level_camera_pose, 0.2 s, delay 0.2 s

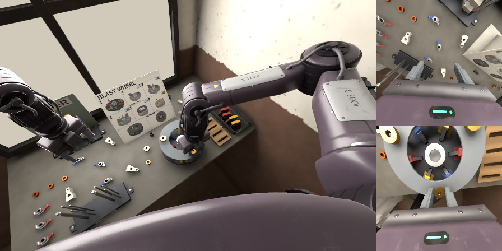R 21 573 266, 0 100 0, 83 0 56, 30. L -378 494 237, 0 100 0, 41 0 91, 78. Base. Camera 1479, 0 83 56, 100 0 0
R505643317500600500583500556030 L406624309500600500541500591078 B500500500

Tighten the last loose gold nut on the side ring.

R505643317500600500568500574041 L405624309
